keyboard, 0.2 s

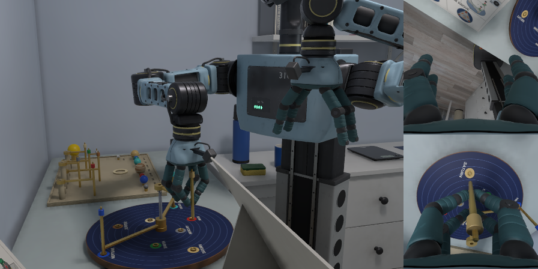R -36 313 810, -2 100 0, -78 -2 -63, 1, tips 18 -8 129, 19 9 130, -19 9 130, -19 -8 131. L 205 142 697, 0 100 0, -70 0 71, 112, tips 19 66 131, 19 -66 131, -19 -66 131, -19 66 131. Base. Camera 448, 0 21 98, 100 0 0

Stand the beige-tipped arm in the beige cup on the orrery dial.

R> d1 f2 x1
